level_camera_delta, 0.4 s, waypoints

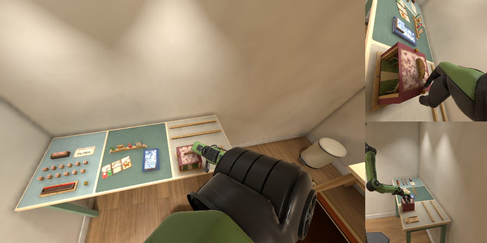R 104 766 410, 22 90 37, -82 -3 57, 14, tips 15 27 124, 16 67 126, 6 44 73, -10 40 66. Base. Head -43 49. Camera 886, 0 76 66, 100 0 0

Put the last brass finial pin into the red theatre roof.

R504478497499501500502t500498500i500502500m500500501r500500499 B500500500
